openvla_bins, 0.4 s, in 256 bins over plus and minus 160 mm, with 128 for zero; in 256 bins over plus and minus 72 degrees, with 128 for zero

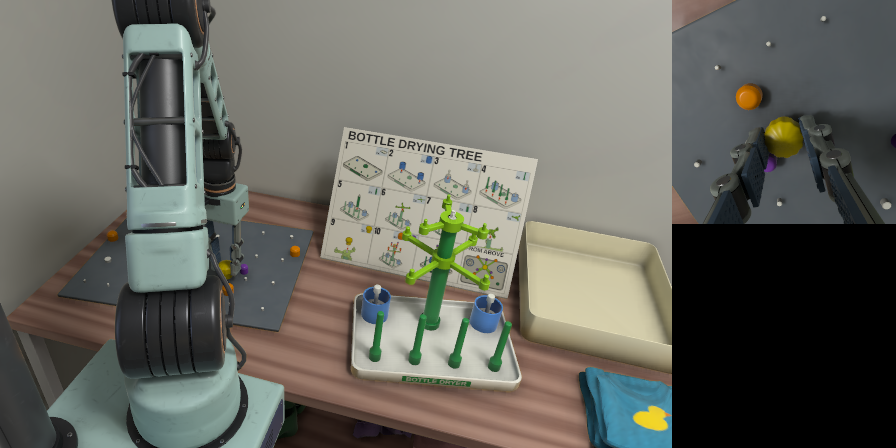R -231 80 1086, -5 82 57, -95 -21 22, 32. Base. Camera 747, 5 -82 -57

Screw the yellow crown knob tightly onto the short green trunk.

149 114 110 129 117 120 0 128 128 128
